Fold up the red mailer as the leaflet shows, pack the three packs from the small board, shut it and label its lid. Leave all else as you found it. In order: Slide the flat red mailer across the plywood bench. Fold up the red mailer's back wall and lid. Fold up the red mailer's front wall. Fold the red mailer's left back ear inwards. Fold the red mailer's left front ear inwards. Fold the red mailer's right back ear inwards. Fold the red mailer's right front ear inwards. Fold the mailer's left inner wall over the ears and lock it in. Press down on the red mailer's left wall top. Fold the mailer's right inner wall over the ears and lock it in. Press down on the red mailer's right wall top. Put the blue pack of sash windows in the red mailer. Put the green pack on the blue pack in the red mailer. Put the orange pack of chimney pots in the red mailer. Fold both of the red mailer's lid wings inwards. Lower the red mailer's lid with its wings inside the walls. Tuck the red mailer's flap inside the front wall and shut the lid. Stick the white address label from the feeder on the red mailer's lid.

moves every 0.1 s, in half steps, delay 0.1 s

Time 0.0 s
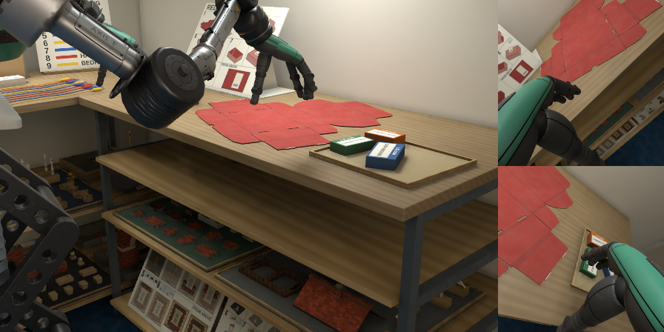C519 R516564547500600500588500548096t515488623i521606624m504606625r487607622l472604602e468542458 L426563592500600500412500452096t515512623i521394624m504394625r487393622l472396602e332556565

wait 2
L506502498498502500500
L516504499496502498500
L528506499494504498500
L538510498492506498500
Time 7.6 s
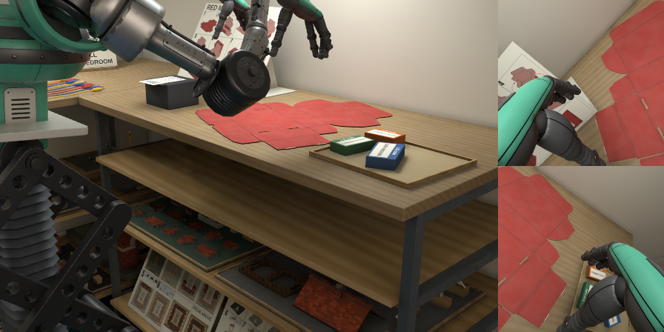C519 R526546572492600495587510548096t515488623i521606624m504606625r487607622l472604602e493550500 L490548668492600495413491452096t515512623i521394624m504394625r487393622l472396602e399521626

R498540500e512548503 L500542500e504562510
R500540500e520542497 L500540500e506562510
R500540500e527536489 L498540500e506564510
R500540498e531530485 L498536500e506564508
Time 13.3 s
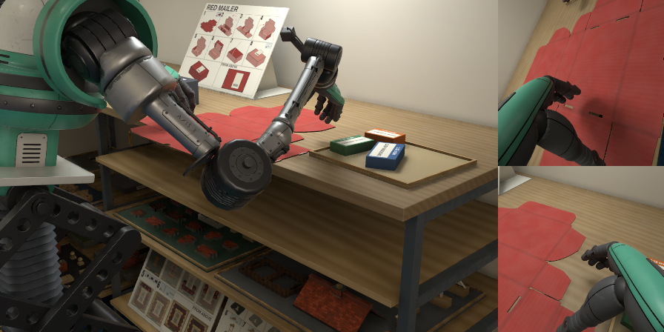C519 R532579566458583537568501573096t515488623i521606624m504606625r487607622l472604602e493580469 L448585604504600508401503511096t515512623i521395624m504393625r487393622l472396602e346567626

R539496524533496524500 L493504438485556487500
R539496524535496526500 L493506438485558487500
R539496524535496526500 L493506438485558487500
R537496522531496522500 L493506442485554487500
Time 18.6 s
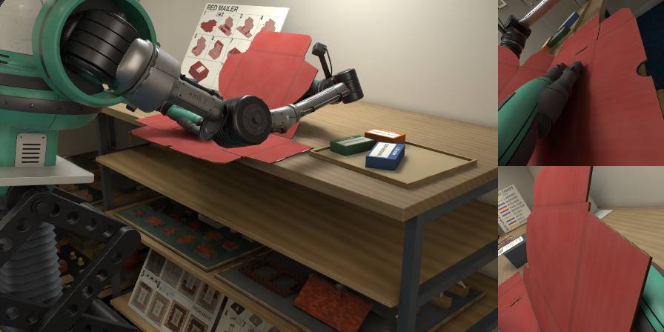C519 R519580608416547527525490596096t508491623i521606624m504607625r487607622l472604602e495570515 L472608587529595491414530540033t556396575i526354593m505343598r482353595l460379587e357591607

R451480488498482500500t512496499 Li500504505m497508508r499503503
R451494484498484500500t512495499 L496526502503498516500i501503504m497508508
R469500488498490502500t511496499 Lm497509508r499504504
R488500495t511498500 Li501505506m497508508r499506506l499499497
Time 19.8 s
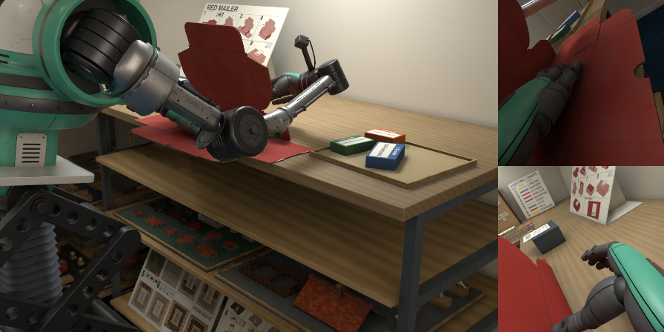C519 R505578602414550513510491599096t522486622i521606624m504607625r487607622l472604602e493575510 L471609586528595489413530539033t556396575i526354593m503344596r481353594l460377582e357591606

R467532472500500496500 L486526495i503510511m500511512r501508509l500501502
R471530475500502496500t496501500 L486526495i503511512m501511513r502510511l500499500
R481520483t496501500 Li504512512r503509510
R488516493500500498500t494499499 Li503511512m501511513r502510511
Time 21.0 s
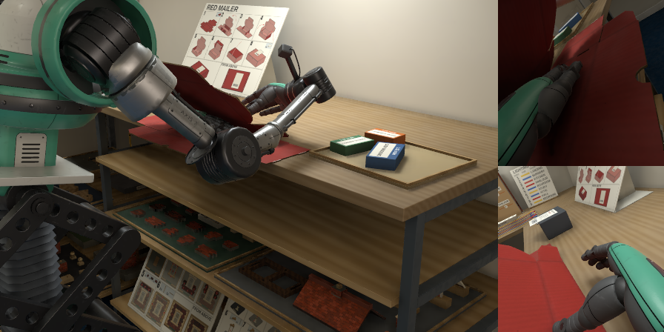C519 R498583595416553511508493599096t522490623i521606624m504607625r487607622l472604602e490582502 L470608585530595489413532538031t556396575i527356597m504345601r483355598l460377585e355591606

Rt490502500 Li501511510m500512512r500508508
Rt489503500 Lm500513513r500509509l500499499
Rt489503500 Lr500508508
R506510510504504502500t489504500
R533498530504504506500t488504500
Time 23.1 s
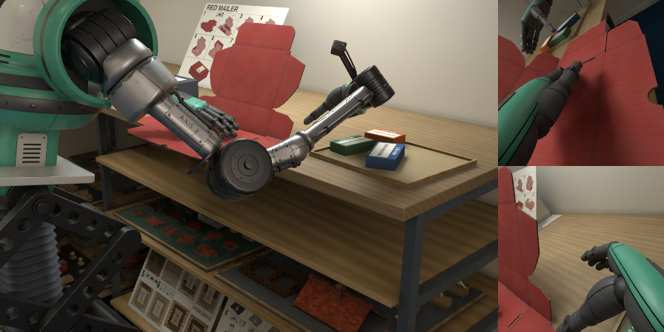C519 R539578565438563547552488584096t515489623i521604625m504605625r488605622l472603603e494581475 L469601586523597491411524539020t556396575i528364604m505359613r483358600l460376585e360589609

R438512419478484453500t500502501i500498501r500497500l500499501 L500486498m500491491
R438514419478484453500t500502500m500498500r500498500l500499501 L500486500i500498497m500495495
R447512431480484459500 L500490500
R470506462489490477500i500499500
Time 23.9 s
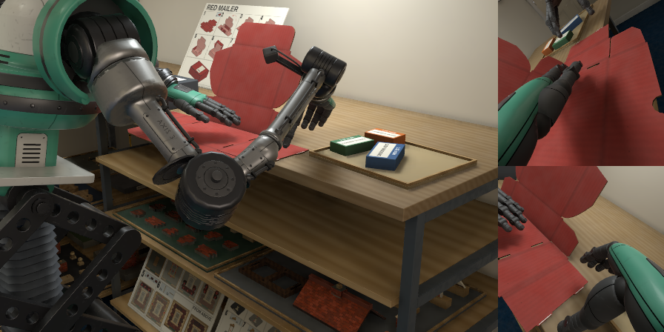C519 R523582543470592525533486593093t515493624i521601626m504601625r488602622l472601604e484579450 L469597585522597491411524539030t556396575i527357597m505347602r483355597l460376585e361589610

hold
hold
L498500500
hold
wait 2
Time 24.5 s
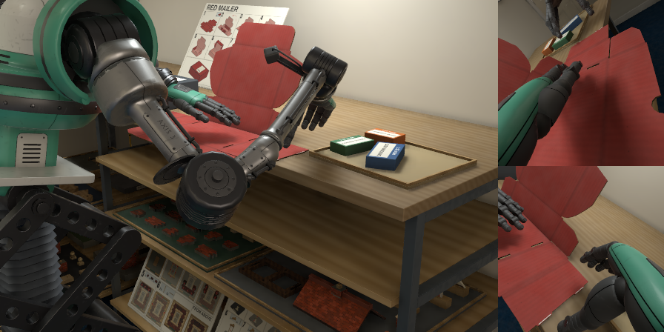C519 R523582542469592525533486593093t515493624i521601625m504601625r488602622l472601604e484579450 L469597585522597491411524539030t556396575i527357597m505347602r483355597l460376585e361589610

R500502500 L500498498
Re496496500 L500494498e500492498
L500488500e498484502
Re490486500 L500482500e496474504
R498504498e488484499 L500480500e496470504
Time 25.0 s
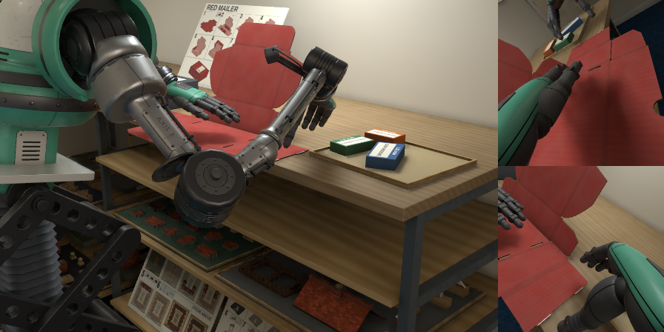C519 R523582543469592525533486593093t515493624i521601625m504601625r488602622l472601604e484578450 L469595585522597491411524539030t556396575i527357597m505347602r483355597l460376585e361587611

Re488480499 L500474500e496466502
Re486478499 L500472500e494462502
Re486474499 L500468500e494458502
Re484470499 L498464500e494454500
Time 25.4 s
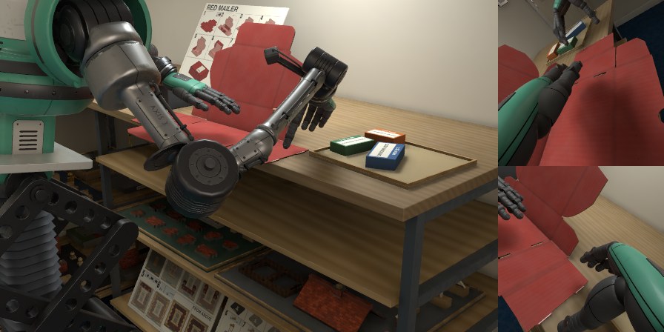C519 R523582542469592525533486593093t515493624i521601625m504601625r488602622l472601604e481574449 L469589585522597491411524539030t556396575i527357597m505347602r483355597l460376585e361580611

Re484468501 L498462500e494452500
Re484466501 L500460500e494450500
Re484466501 L500460500e494448500
Re484466503 L500458500e494448498
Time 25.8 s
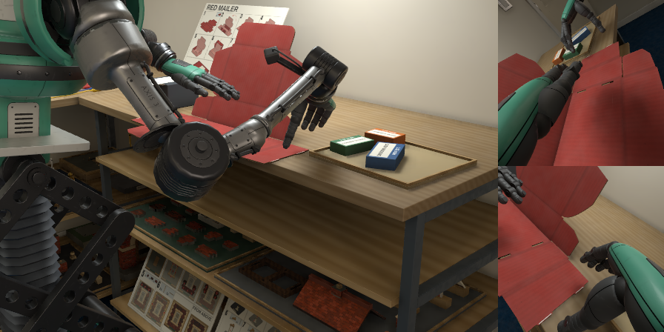C519 R523582542469592525533486593093t515493624i521601625m504601625r488602622l472601604e478568449 L469581585522597491411524539030t556396575i527357597m505347602r483355597l460376585e360570611

Re484466503 L500456500e496448498
Re486464503 L500454500e496450498
Re486464503 L500454500e496450500
R498500500e486466505 L500456500e496450500
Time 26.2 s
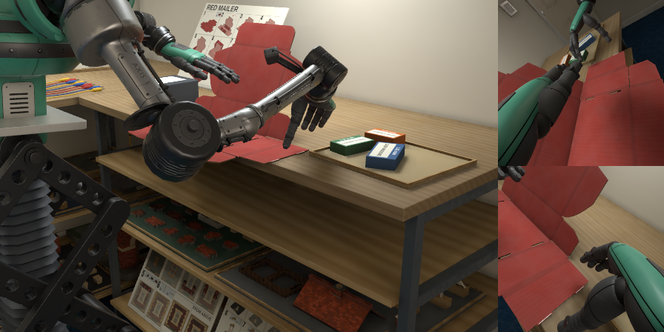C519 R523582542469592525533486593093t515493624i521601625m504601625r488602622l472601604e474560450 L469571585522597491411524539030t556396575i527357597m505347602r483355597l460376585e359559611

Re488466505 L500458500e496450498
Re488464505 L500458500e496452498
Re490464507 L500460500e496452498
Re490464507 L500464500e494452498
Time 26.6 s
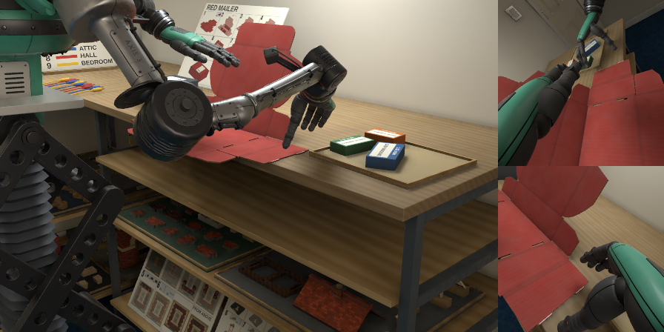C519 R523582542469592525533486593093t515493624i521601625m504601625r488602622l472601604e472553451 L469562585522597491411524539030t556396575i527357597m505347602r483355597l460376585e359548611

R500498500e490464509 L500466500e494454496
Re492468510 L498468500e494458496
Re494472508 L500472500e496464498
Re496478506 L500478500e498472500
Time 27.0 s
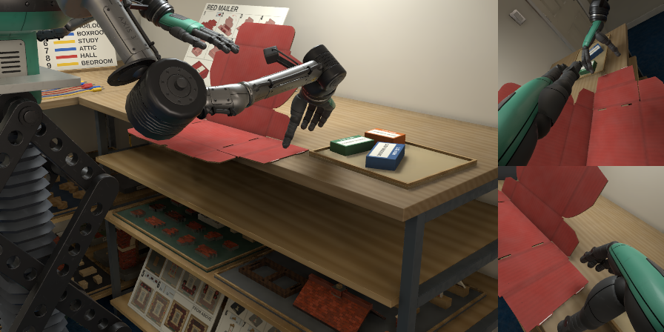C519 R523582542469592525533486593093t515493624i521601625m504601625r488602622l472601604e469545453 L469555585522597491411524539030t556396575i527357597m505347602r483355597l460376585e358538610

Re496484504 L500480500e500476502
L500484500e498482502
L500488500e500486502
R500496500 L500492500
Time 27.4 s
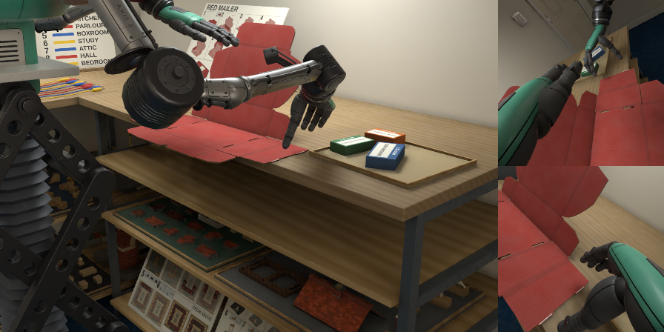C519 R523582542469592525533486593093t515493624i521601625m504601625r488602622l472601604e468541454 L469551585522597491411524539030t556396575i527357597m505347602r483355597l460376585e358533610

hold
R500498500
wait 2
Lt502501500i500501501
Lt517516509i498508509m499505505r500502502
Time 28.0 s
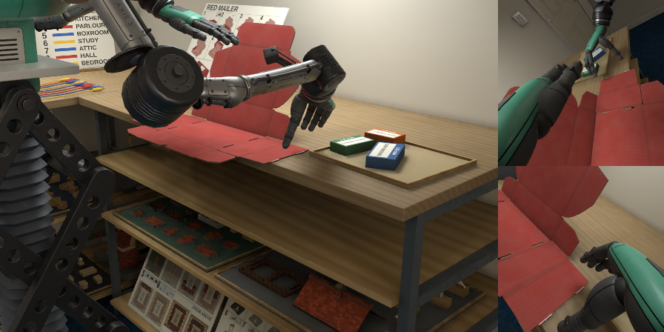C519 R523582542469592525533486593093t515493624i521601625m504601625r488602622l472601604e468541454 L469551585522597491411524539030t556396575i527357597m505347602r483355597l460376585e358532611

Lt522544528i496520519m499519515r501510510l501502502
Lt503573543i495529522m499535520r503520516l505509510
Lt461589541i496527517m500531514r504526517l508511512
Lt441574522i498517509m500523508r504527514l509511510
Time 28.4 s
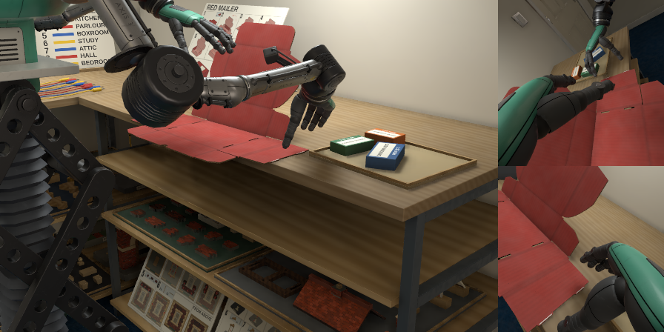C519 R523582542469592525533486593093t515493624i521601625m504601625r488602622l472601604e468541454 L469551585522597491411524539059t573452610i522381618m504374621r485370611l463383592e358532611

Lt457542506i499509504m500514503l506507506
Lt481520497m500509502r501509504
Lt494508498r500503501l502505504
R482494493500494494500t500502500i500498500m500498500r500498500l500498501 L504506504502504502500t493498500i500506501m500506500r500506500l502506504
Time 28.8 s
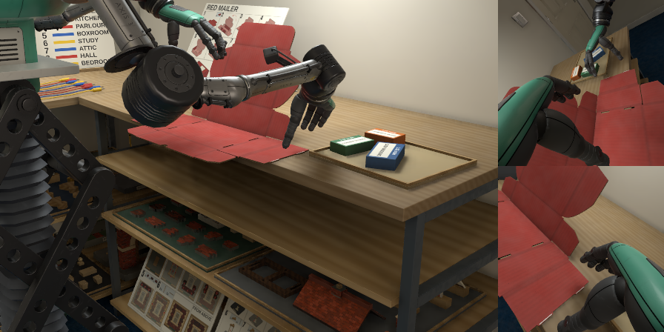C519 R523582542469592525533486593093t515493624i521601625m504601625r488602622l472601604e468541454 L469551585522597491411524539096t521510624i521394624m504393625r488392621l471394601e358532611

R449488477501480484500 L515518515504514508500
R420484464499468476500t500503500i500497500m500496500r500496500l500497501 L523526523507522514500t497492501i500508501m500509500r500509500l501507504
R410482460499464474500t500507501i500497500 L527526527509524514500t499494500i500506500m500505500r500505500l500503502
R408480459501464474500t500503500i500499500r500499500l500502499 L525528525509524514500t500491500i500510500m500509500r500509500l500506503
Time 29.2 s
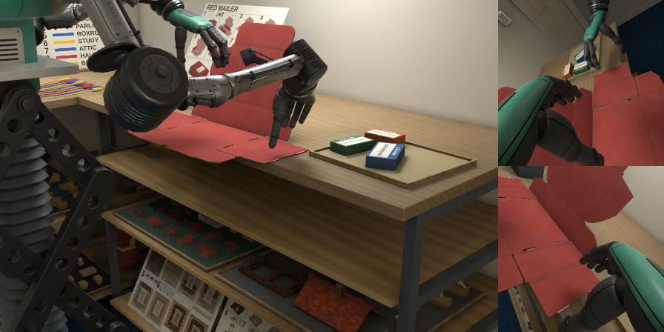C519 R512580537478595520516483597087t515496624i521598626m504598625r488599622l472598605e464540446 L472555589514599493415516550088t515504625i521402625m504401625r488401621l472401605e363531612

R408480459501464474500t500505500i500499500m500498500r500497500l500499501 L525528525509524514500t500491500i500505500m500510500r500505500l500509504
R408486463501464472500t500513501i500494501m500495501r500496500l500497502 L523532523509522512500t500489500i500505500m500512500r500509500l500511503
R409494471503464470500t500501500i500496500m500497500l500498501 L519538519507518510500t500496500i500506500m500505500r500505500l500505502
R409506483508466468500t500505500i500498500m500498500r500497500l500497501 L513546515506512508500t500496500m500505500r500505500l500504500
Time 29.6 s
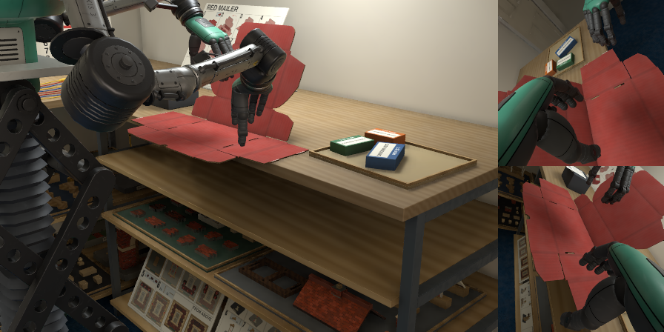C519 R493577529494598518487482597073t515506625i521593626m504594625r488595622l472597606e454535432 L477562594503600498423504564066t515493625i521410625m504413625r488410621l472412609e375528612

R408520497512466467500t500495499i500500499m500499500 L508556508504506504500t500497500i500505500r500505500
R408532507514466463500t500498499i500502499l500499501 L504564506t500493500i500503500r500505500
R405538513516468461500t500497500i500499500m500499500e439492481 L502568502500502500500t500501500r500501500
R407540515516468463500i500498500m500498500r500499500l500501500e445490483 L500570500t500496500i500503500m500502500r500501500
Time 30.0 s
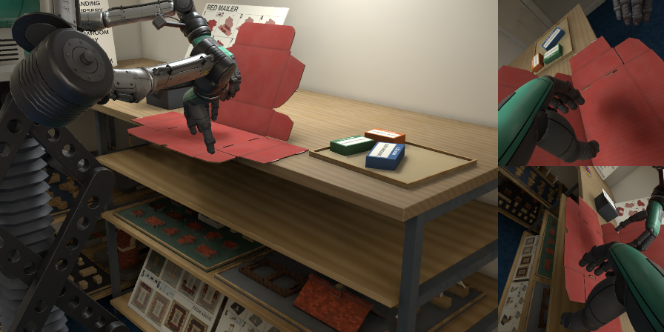C519 R474582529515595527458482589075t515503624i521593625m504593625r488593622l472593608e443532424 L478575596500600500426500568057t515488625i521416625m504416625r488416621l472414609e379529610

R409540516516470463500 L500568500t500501500i500501500m500501500
R421544520516472465500t500503500i500499500m500499500r500499500 L500558500
R436550531513478471500t500501500 L500546500i500499500
R454558542509484476500 L500532500
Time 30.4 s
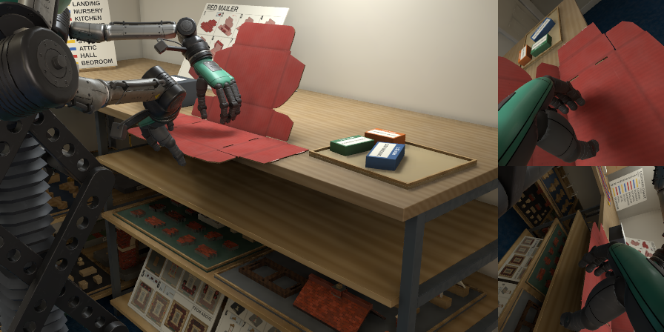C519 R457591534532585542436487576072t515504625i521591625m504591625r488592622l473592608e433530421 L478588596500600499427500568056t515489625i521418625m504417625r488416621l472414609e380532606

R467562550507488482500e486542543 L500520500
R475564555507492486500 L500512502
R477564555507492486500 L500508500
R483560553505492486500 L498508500
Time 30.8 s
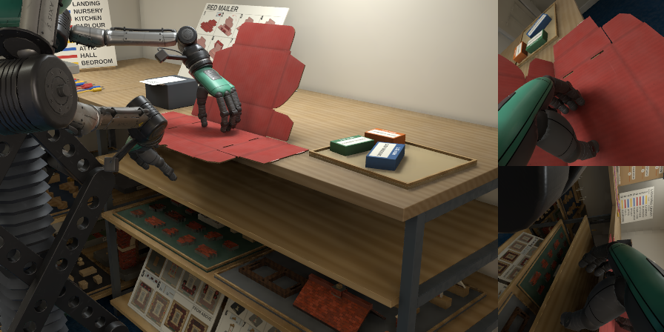C519 R451604545539578549429492570073t515503625i521591625m504591625r488592622l473592608e429538429 L478592596500600499427500568057t515489625i521417625m504417625r488416621l472414609e381533605

R493548554504494490500 L498512502
R507532554 L498518504
R519520555e507528552 L496526504
R522512545500500500500 L494530506
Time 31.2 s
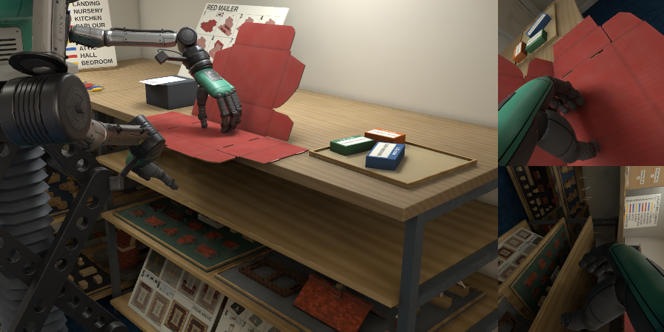C519 R450613556542574552426495567073t515503625i521591625m504591625r488592622l473592608e431545440 L478593596500600500427500568057t516489624i521417625m504418625r488416621l472414609e381533604

R513506525 Lt499500500
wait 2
Lm499499501
hold
R504500502
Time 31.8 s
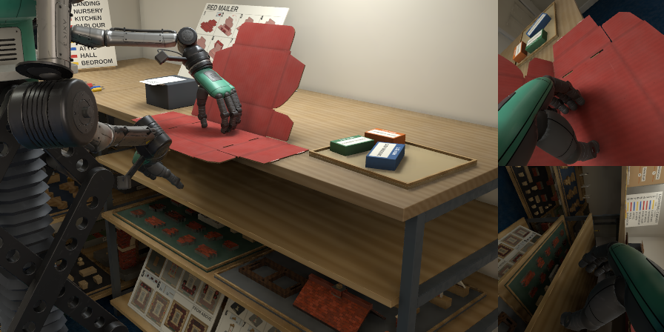C519 R452614561543574552426495567073t515503625i521591625m504591625r488592622l473592608e432548446 L478593596500600500427500568057t516489624i521417625m504417625r488416621l472414609e381533604

R506500504 Lt498500501
hold
Li500500501
hold
hold
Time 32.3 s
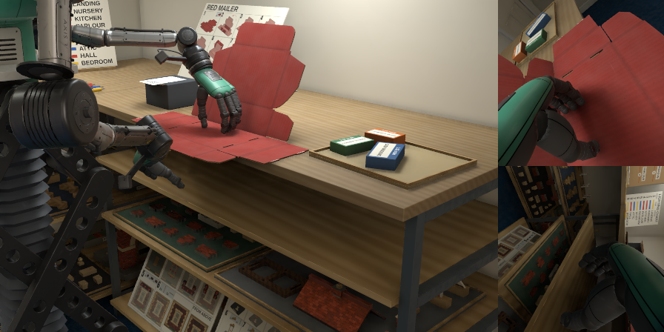C519 R452614561542574552426495567073t515503625i521591625m504591625r488592622l473592608e432548446 L478593596500600500427500568057t516489625i521417626m504417625r488416621l472414609e381533604

Re518498497 Lm499498501
R502502502e553492491 Lt497500500
Re579488490 Lt497501500
Re582484494
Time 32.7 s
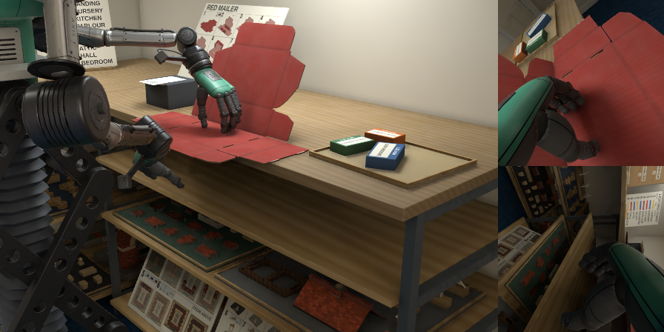C519 R452614561543574552426495567073t515503625i521591625m504591625r488592622l473592608e437547445 L478593596500600500427500568057t516489625i521417626m504417625r488416621l472414609e381533604

Re574484500 Li501500500
Re564484503
R502502502e558484507 Li501500499m500498500
Re552484509
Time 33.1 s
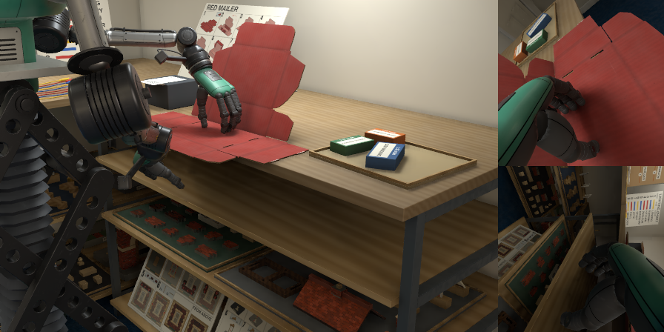C519 R452614561543574552426495567073t515503625i521591625m504591625r488592622l473592608e452544445 L478593596500600500427500568057t516489625i521417626m504417625r488416621l472414609e381533604

Re546484508
Re542486510 Lt496501500
R502500502e538486510
Re536486510 Li499500500m500498501
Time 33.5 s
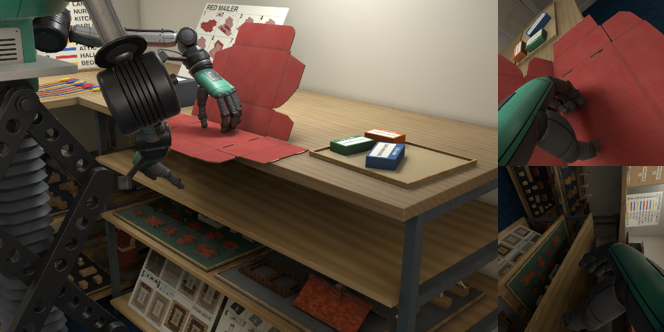C519 R452614561543574553426495567073t515503625i521591625m504591625r488592622l473592608e462541447 L478593596500600500427500568057t516489624i522417625m504417625r488416621l472414609e381533604

R502502502e533486512
R502498502498502504500e529486511
R496474504499510514500e518488497
R490450506501520526500 Li500500501m500498502
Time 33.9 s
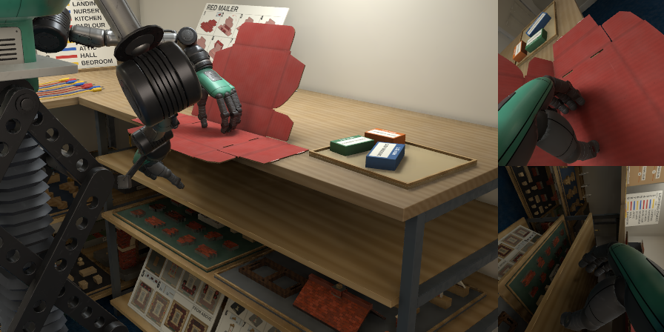C519 R452613561542575552427494568073t515503625i521591625m504591625r488592622l473592608e468538449 L478593596500600500427500568057t516489624i521417625m504417625r488416621l472414609e381533604

R491440512502526532500 Lt495501500
R493438518502528534500
R499442522502532534500l496502499
R503448524504534534500 Li500499500
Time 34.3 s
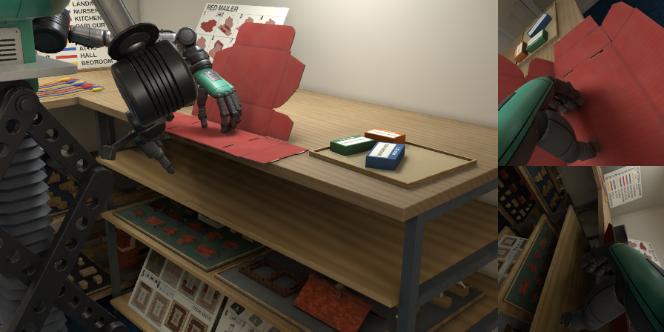C519 R449602562533583546444478580073t515503625i521591625m504591625r488592622l476591608e467538446 L478593596501600500427501568057t516489624i521418626m504417625r488416621l472414609e381533604

R507454524504536534500l495503499
R511458525507538530500l495503499
R515460525507540528500l494503499
R521462525507540526500l493506498
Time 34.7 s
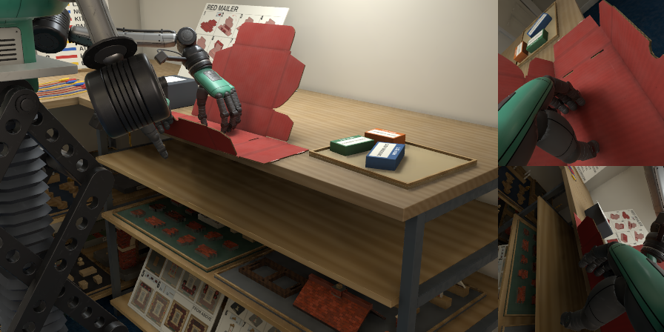C519 R449592566524588541474465590073t515503625i521591625m504591625r488592622l476588609e459541444 L478593596501600500426501568057t515489624i521417626m504417625r488416621l472414609e381533604

R523470527505542524500l492508497 Lt495501500
R519480529503544522500
R512492533499544520500l495506498
R512498535495544520500r498502500l501502499
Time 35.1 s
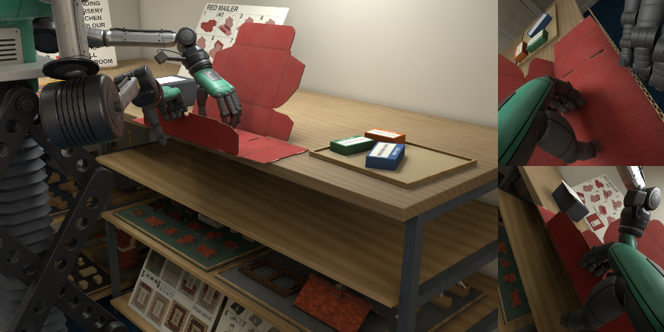C519 R452587571520591537509460591073t515503625i521591625m504591625r489589622l470592608e442547446 L478593596501600500426501568057t515489624i521417626m504417625r488416621l472414609e381533604

R512500537493544520500l503500500e429520561 Lm501498501
R514504537491542520500r497503500e461516564 Lt495501500
R514506537487542519500r497504500e483514569
R513508531487536515500r497505500e499510560 Lt494502500
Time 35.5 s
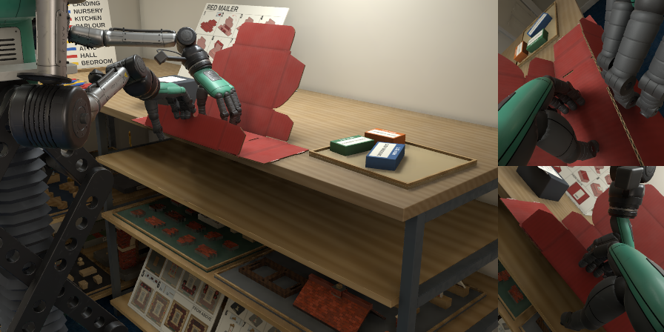C519 R454587578517595527542469585073t515503625i521591625m504591625r488589621l472593608e427552458 L478593596501600500426501568057t515489624i521417626m504417625r488416621l472414609e381533604

R506506498498506502500e528500497
R502504462507470486500r498505500
R499502442511452479500 Li500499499
R499502438511448477500r499503500 Lm500499500
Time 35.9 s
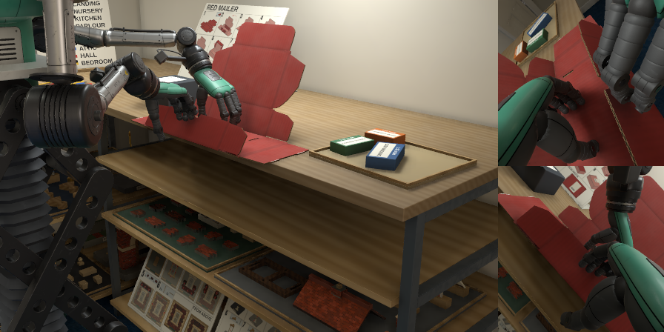C519 R455587575519594527539467586072t515503625i521591625m504591625r486592621l472593608e432552458 L478593596501600500426500568057t515489624i521417626m504417625r488416621l472414609e381533604

R501506434507448476500
R507510430501448476500r500502500 Li500500501
R514516427495448476500 Li500501501
R522518423491450476500t500499500m500501500r501501500l500501500 Lm501498501
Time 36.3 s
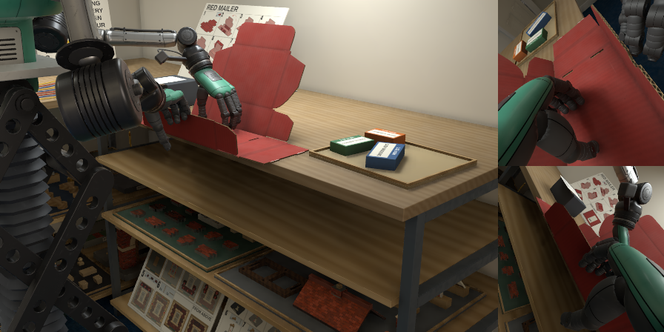C519 R456587561524589539499460592073t515503625i521591625m504591625r486594621l472593608e450542439 L478593596500600500426500568058t515489624i521416625m504417625r488416621l472414609e381533604

R530512421487458481500r501499500
R538498426485468489500t500497500i500503500m500503500r501500500l500503499
R549478434476486505500t500496500i500504500m500503500r501501500 Li500501500m500498501
R563458443469504518500i500503500
